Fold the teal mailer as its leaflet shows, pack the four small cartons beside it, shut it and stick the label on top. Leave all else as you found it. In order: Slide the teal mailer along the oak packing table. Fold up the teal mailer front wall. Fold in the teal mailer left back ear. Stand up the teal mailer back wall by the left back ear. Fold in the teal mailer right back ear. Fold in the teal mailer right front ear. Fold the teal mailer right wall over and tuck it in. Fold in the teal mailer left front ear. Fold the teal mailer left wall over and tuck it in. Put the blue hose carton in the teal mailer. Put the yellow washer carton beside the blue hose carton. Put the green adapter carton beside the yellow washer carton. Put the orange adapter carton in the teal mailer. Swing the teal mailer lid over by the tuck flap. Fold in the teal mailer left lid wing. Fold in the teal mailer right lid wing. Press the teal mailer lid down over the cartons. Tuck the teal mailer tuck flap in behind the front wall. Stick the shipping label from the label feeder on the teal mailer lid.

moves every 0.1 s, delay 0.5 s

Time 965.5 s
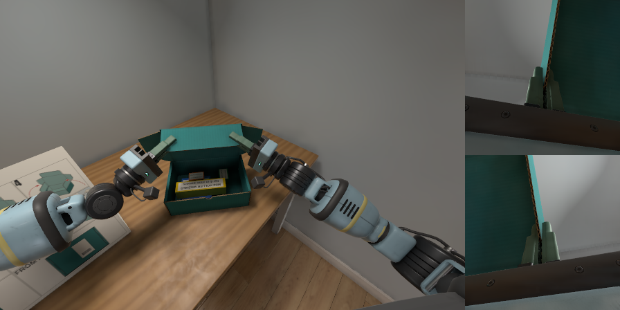C541 R500570356422475557505406466002e600599276 L458569350561475575494593535002e370566256 E492542

R507500501502500500500 L506500500500501499500
R513501502504500501500 L512500502
R519501504505500501500 L519501503502501499500
R522501505507500501500 L521501504505501500500
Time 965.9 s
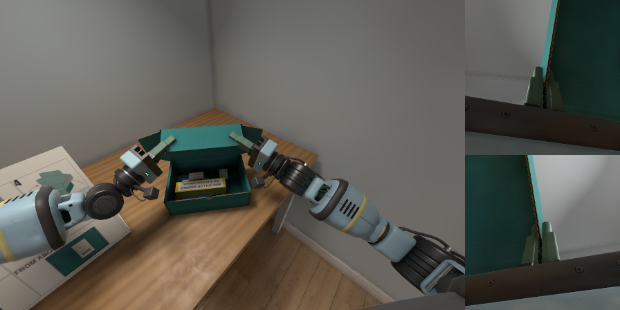C541 R500570356422475557505406466002e600599276 L458569350561475575494593535002e370562258 E492542

R521502506509501501500 L520501505507501500500
R517503505511501502500 L516502505509501501500
R511503504512500502500 L510502503510501501500e512505511
R506503503512500502500 L505502502510501501500
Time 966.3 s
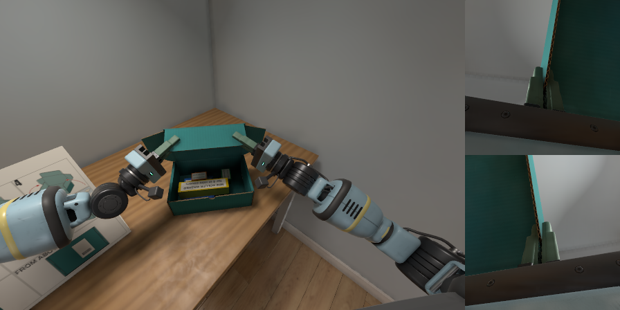C541 R503570356422474557505407464002e602598275 L461569350562475575494593536002e371563259 E492542

R503501502508501502500 L503501501506501500500
R502501501
L500500499500500499500
L500500499
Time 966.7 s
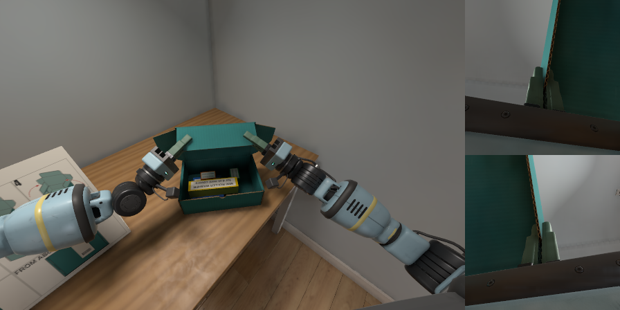C541 R511571358422465552506413451002e605598273 L469570353562465570493587549002e379568266 E492542

L500500499
hold
R501499500500501500500 L500499499498500499500
R501496501490501499500 L499496500488500497500
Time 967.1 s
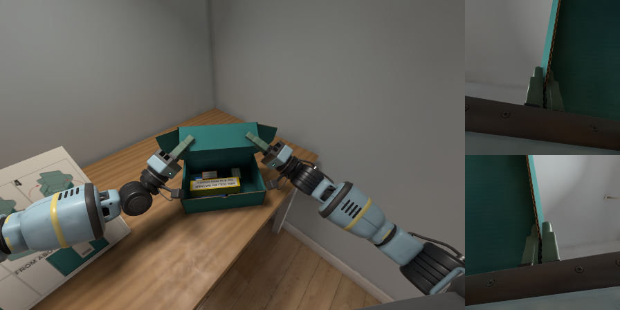C541 R512572359422461550507416446002e603600272 L470570353563462568492584554002e380568267 E492542

R501492501479501497533 L499493500477500496533e488485493
R501490501474501496500 L500490500472501495500e487473497
R500491501473500497500 L501491501472501495500e490457503
R501493502473500496500 L499492502472501496500e495446506
R505490503473500496500e520449516 L494489501472500497500e495439502
